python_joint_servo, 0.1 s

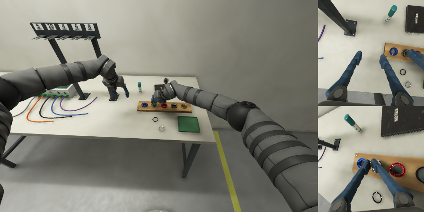R joints 75 7 -92 55 -116 43 -153, 750 85 862, 47 47 -75, 33 -88 -34, 3. L joints 93 42 -101 81 -123 76 -158, 705 282 945, 38 0 -92, 0 -100 0, 60. Camera 102 6 1431, 72 5 -69, 7 -100 0
right.servo_j([1.314, 0.122, -1.612, 0.953, -2.018, 0.748, -2.667])
right.gripper.move(0.003)
left.servo_j([1.619, 0.731, -1.763, 1.412, -2.144, 1.320, -2.762])
left.gripper.move(0.060)

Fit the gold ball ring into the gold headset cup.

right.servo_j([1.331, 0.236, -1.612, 1.097, -2.082, 0.748, -2.528])
right.gripper.move(0.000)
